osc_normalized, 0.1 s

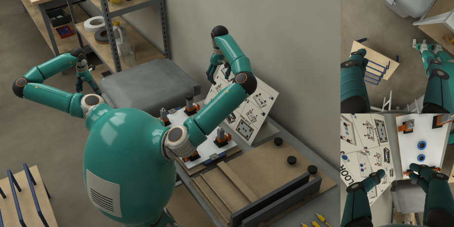R 491 -169 1181, 1 0 -100, -83 56 0, 53, tips 0 -36 145, 12 34 146, -12 34 147. L 221 454 1075, 0 0 -100, 0 -100 0, 126, tips 0 75 145, 12 -74 147, -12 -74 147. Base. Camera -770 -807 2158, 61 46 -64, 54 -84 -9

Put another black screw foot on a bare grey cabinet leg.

[-0.013, -0.171, -0.004, -0.006, 0.002, 0.090, 0.15, 0.000, 0.000, 0.000, 0.000, 0.000, 0.000, 0.000, 0.000, 0.000, 0.000, 0.000, 0.000, 0.000, 0.000, 0.000, -1.00, 0.000, 0.000, 0.000, 0.000, 0.000, 0.000, 0.000, 0.000, 0.000, 0.000, 0.000, 0.000]
